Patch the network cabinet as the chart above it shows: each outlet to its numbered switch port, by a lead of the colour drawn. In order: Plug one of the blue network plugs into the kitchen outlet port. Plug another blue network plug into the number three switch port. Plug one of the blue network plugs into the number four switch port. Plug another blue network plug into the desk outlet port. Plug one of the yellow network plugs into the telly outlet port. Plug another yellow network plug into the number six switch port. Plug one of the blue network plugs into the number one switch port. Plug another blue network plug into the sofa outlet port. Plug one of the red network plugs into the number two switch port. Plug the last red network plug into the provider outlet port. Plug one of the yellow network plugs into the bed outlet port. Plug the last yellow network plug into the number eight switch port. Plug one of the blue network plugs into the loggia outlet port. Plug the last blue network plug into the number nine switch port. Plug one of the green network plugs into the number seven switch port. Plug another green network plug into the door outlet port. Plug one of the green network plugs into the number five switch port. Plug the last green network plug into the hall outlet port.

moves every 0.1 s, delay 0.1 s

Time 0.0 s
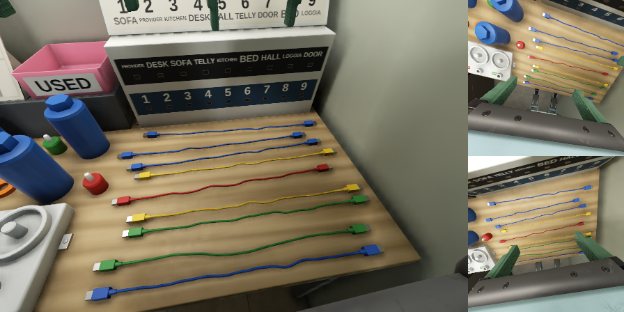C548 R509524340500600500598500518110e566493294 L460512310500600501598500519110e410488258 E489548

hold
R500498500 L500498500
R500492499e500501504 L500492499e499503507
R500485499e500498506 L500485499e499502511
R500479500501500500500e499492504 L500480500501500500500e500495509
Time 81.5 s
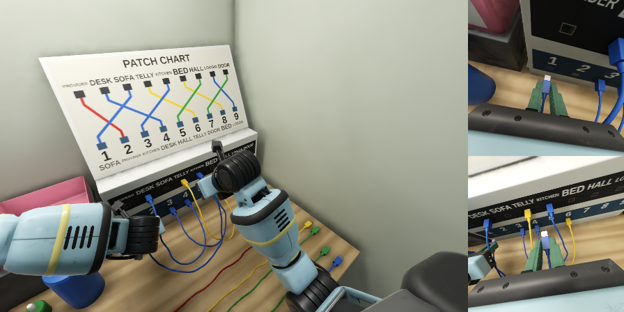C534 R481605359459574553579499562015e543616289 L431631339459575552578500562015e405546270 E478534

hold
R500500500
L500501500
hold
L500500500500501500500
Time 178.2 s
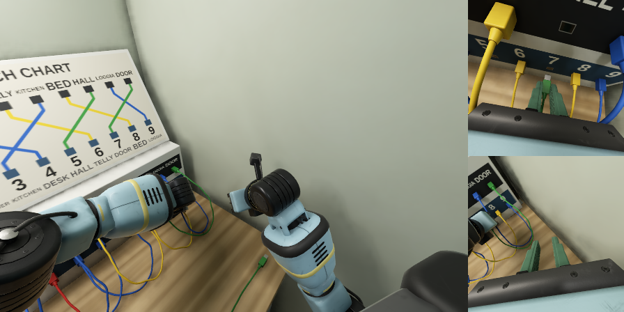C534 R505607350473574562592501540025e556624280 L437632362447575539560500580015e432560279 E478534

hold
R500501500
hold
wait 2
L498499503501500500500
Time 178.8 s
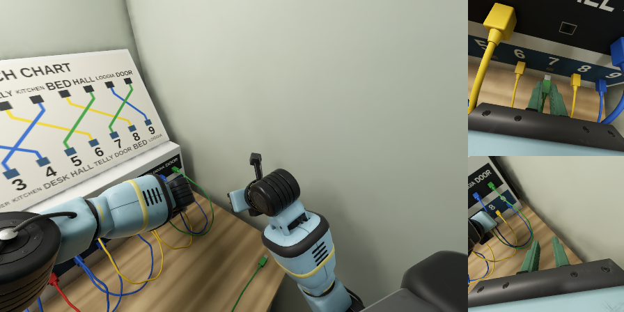C534 R505607350473574562592501540025e556624280 L436632363447575540560500580015e432559279 E478534

L494499506502499500500
L492500506
L492500506
L492500506
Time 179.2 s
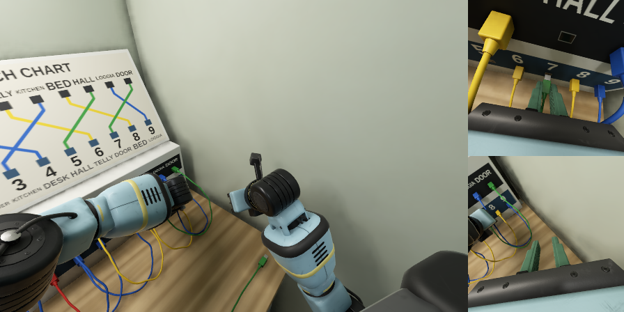C534 R505607350473574562592501540025e556624280 L434631365447574540559499580015e432560279 E478534

L493501506
L493500504500500500500
L495500503
hold
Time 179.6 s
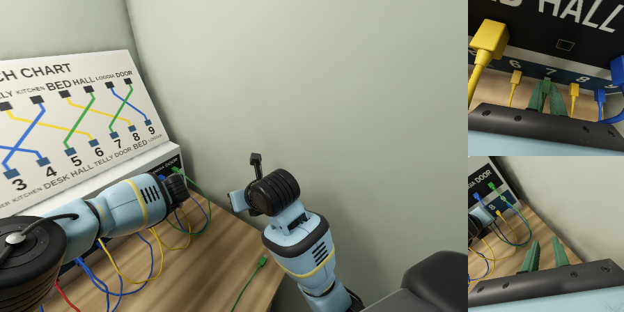C534 R505607350472574562592501540025e556624281 L432631366447575541560499580015e433561279 E478534

hold
L493501504
L491501506
L490501507
L489501508
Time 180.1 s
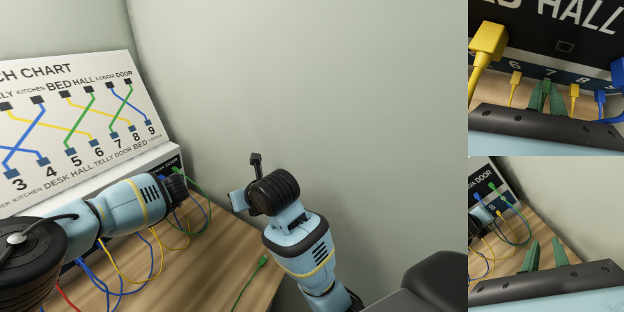C534 R505607351472574562592501540025e556624281 L432631367447575540560499580015e433562279 E478534

L489501508
L492501505
L498500501
L502500498
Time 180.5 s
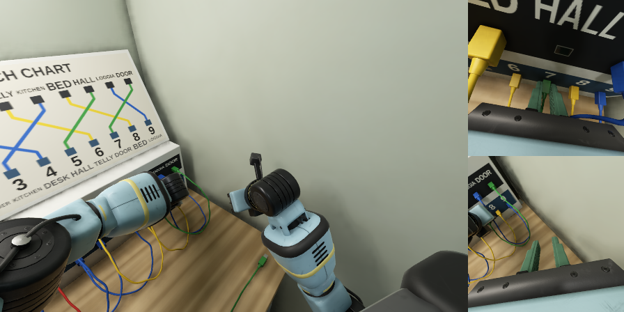C534 R505607351472574562592501540025e556624281 L431631368447575540560500580015e434562279 E478534

L503499497
hold
L501500499
L498500501
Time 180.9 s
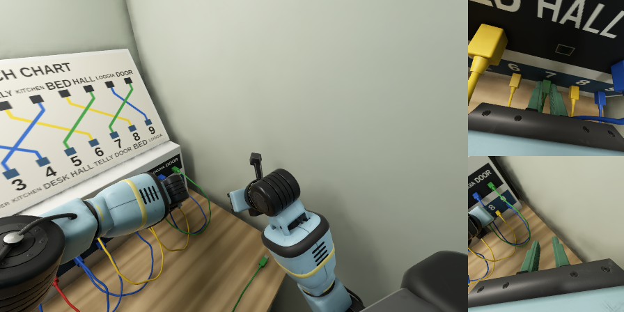C534 R505607350473574562592501540025e556624280 L432631367447574541560499580015e433561278 E478534

hold
L498500501
hold
hold
L498500501500500500510
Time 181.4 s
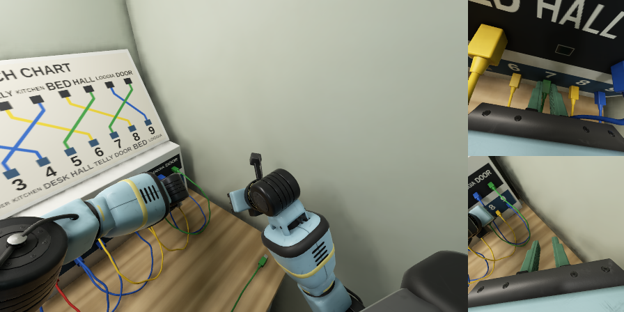C534 R505607350473574562592501540025e556624281 L431631367447574541560499580015e433562279 E478534

hold
hold
hold
L502494498
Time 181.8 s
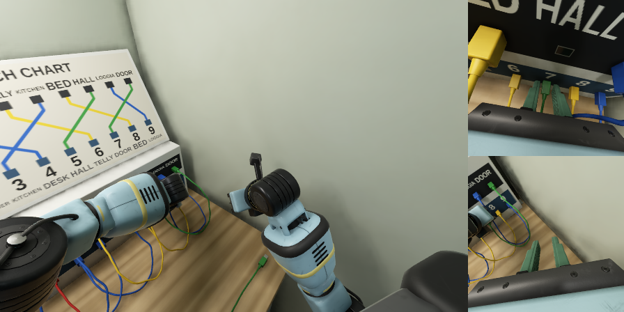C534 R505607350473574562592501540025e556624280 L431631367447574541560499580025e433562279 E478534

L507484494499499499500
L512473490
L517466487
L518461483499499500500
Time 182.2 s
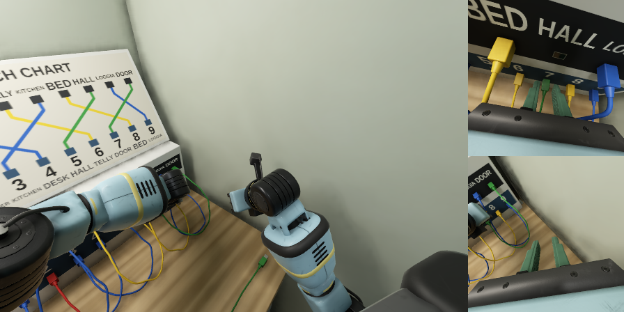C534 R505607350472574562592501540025e556624280 L434625365447575540560499580025e430556279 E478534

R499500499500501499500 L517459477499497500500
R496500499500502499500 L511465466499494500500
R494500498500503500500 L504476455499491500500
R492500497500503500500 L497487448500489500500
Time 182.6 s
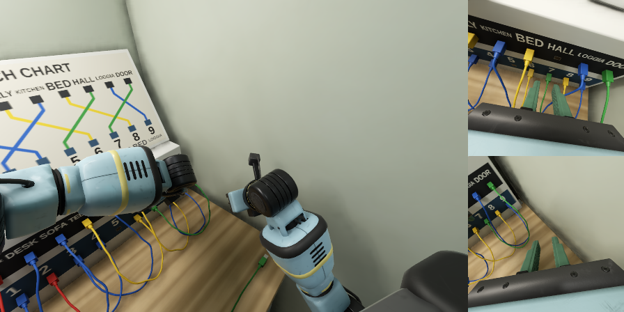C534 R504607350474574562592500538025e555624281 L440609354445575538556499583025e425541277 E478534

R492499497500503499500 L493494444500487501500
R492499498500504499500 L491498443499486501500
R491500497500504500500 L490499443499486500500
R490501497500504500500 L490500444499486500500
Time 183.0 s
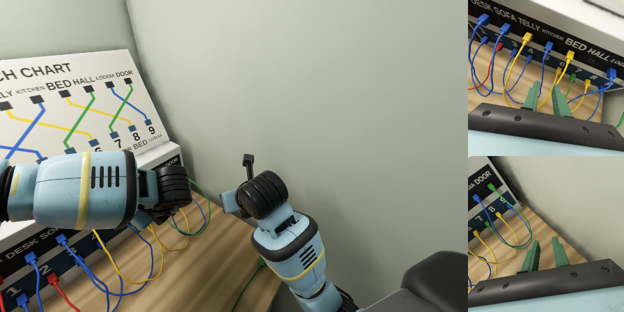C534 R501607349478574563594500534025e552624281 L438605331439574528541499591025e415534273 E478534

R490500497500504500500 L490500443499485500500
R489500497500505500500 L490500443499485500500e483495490
R488501497500505500500 L490500444499486500500e489485490
R488501496500505500500 L490500443499486500500e490485490
